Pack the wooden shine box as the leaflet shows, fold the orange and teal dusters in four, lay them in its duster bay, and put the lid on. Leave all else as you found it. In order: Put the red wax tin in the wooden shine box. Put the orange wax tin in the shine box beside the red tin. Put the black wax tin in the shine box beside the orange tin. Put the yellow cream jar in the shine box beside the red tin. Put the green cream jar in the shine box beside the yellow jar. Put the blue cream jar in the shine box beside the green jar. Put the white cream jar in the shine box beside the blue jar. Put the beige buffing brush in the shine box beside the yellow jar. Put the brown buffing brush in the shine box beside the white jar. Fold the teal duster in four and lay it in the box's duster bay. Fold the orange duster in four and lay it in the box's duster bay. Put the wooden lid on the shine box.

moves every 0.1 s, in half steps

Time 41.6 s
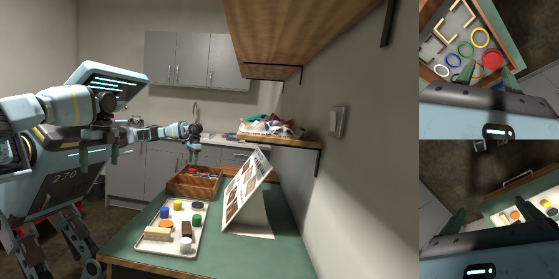C509 R413561433500600500540500592110e382520364 L481592594500600500449500586058e411556619

L494486414500492500500
L494496409500492500500
L492500405500490500500
L493500404500490500503
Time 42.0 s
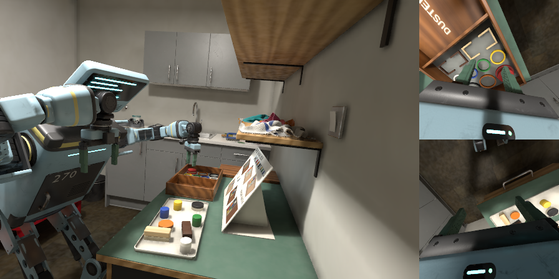C509 R413561433500600500540500592110e382520364 L480590575501600500443500582058e418553617

L493500404498492501500
L495500406498492501500
L493500407500490500500
Re499500498 L492500405500490500500e554476465
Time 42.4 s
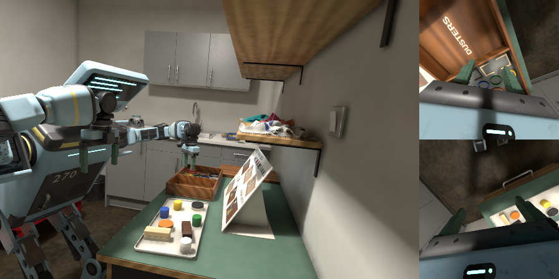C509 R413561433500600500540500592110e382520364 L478590554500600500438500578061e429551611

L493500404500492500500
L495498406500492500500
L493502407498490501500
L495500406497490500500
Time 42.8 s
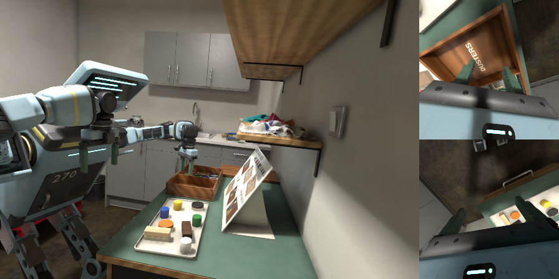C509 R413561433500600500540500592110e382520364 L477590534500600501433499574061e441546601

L495500406499492498500
L493500404500492500503e555478431
L492500405500490500500e549476431
L493500407500490500500e545476426
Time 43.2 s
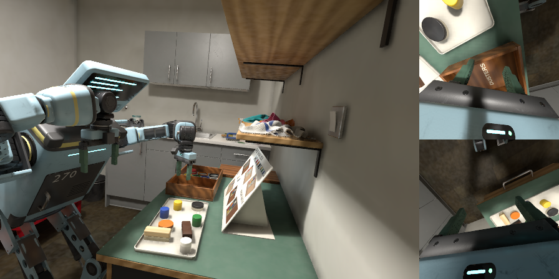C509 R413561433500600500540500592110e382520364 L475590513500600501428500569064e453541587

L493500407500492500500
L495500406499492498500
L495500406499490498500
L495500406500490500500
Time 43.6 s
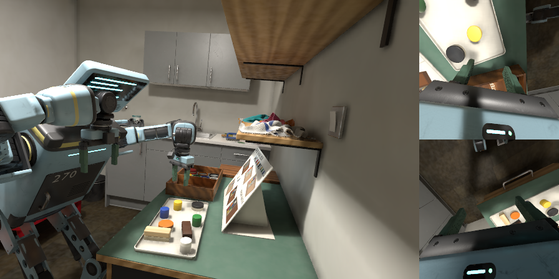C509 R413561433500600500540500592110e382520364 L474590493500600501423500564064e461538569

L495500406498492501500e524490413
L495500406497492500500e517484411
L495500406499490498500e513490412
L492500405499490498500e509494407
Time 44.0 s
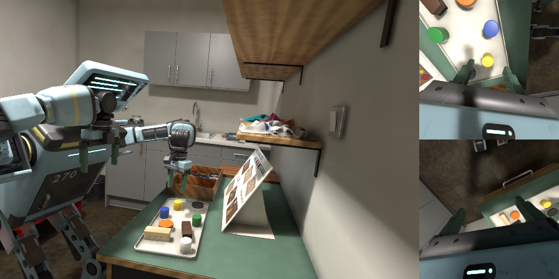C509 R413561433500600500540500592110e382520364 L473590472500600500419500558064e465536549

L492500405500492500500
L495500406499492498503
L494506411499490498500
L496512417499490498500
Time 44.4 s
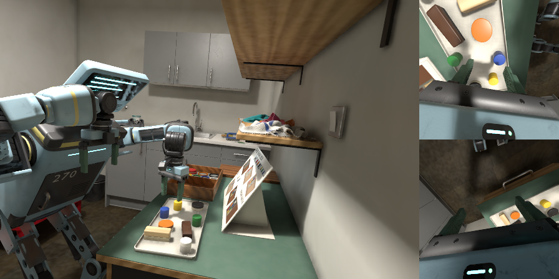C509 R413561433500600500540500592110e382520364 L471590452500600500415500553067e465536529

L498524429
L498534442
L500536459
L501528476
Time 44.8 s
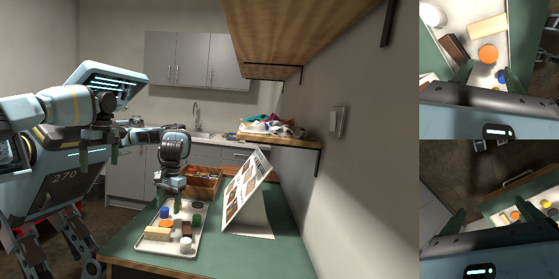C509 R413561433500600500540500592110e382520364 L470596439500600500414500551067e463540516

L501516489
L500506497
hold
hold
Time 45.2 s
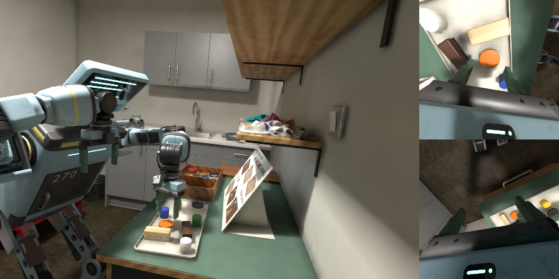C509 R413561433500600500540500592110e382520364 L470598438500600500414500551067e463541515

L500512500
L500526500500500500497
L498544501
L497554500
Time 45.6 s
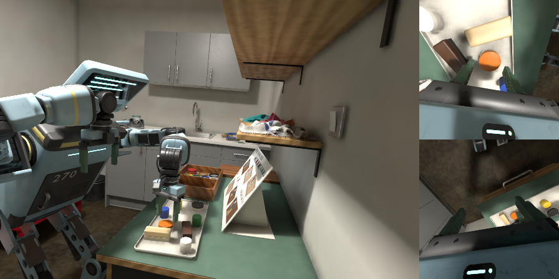C509 R413561433500600500540500592110e382520364 L470604438500600500414500551064e463544515

L497544500
L499528498
L500512500
hold
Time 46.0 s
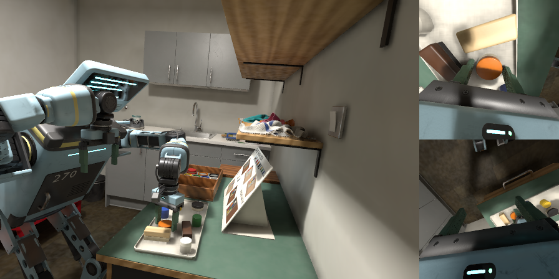C509 R413561433500600500540500592110e382520364 L470611438500600500414500551064e464547515

L500500500
hold
L500500500500500500494
hold
L500500500500500500494
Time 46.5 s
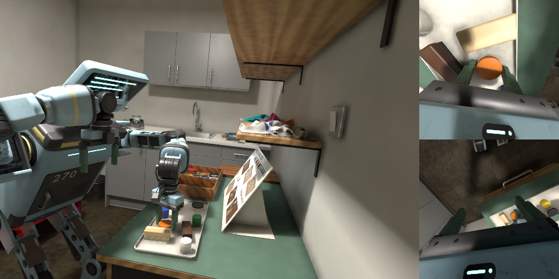C509 R413561433500600500540500592110e382520364 L470611438500600500414500551058e464547515

L500500500500500500494
L500500500500500500494
L500500500500500500494
hold
hold
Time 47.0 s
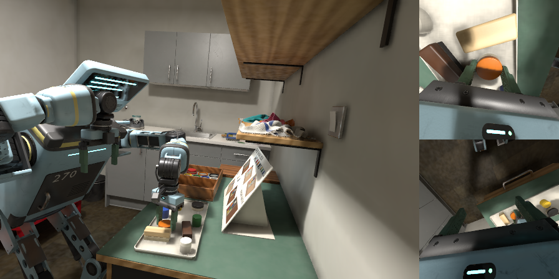C509 R413561433500600500540500592110e382520364 L470611438500600500414500551053e464547515

L500480500
L500458500e497468500
L500430500e496456501
L501416504
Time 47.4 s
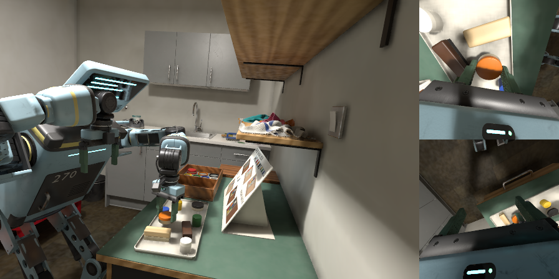C509 R413561433500600500540500592110e382520364 L470600438500600500414500551053e463542515

L507420528
L511440554501502502500
L513466575501506502500
L515488587500510500500
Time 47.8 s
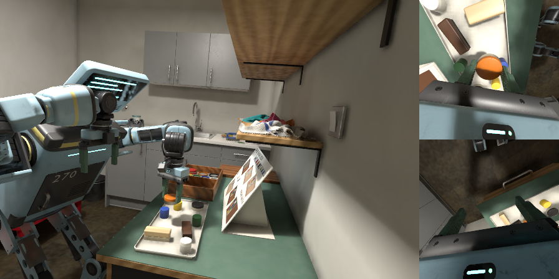C509 R413561433500600500540500592110e382520364 L472589451500600500415500553053e465536525

L517498593500512500500
L517500593501510502500
L517500593501508502500e499498587
L517500593501508502500
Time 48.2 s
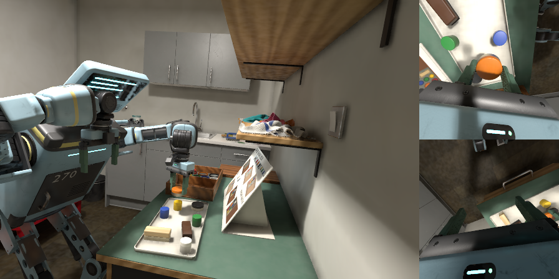C509 R413561433500600500540500592110e382520364 L476589471500600500420500559053e466536545

L515500594500508500500
L517500593500508500500
L517500593501510502500
L517500593501510502500
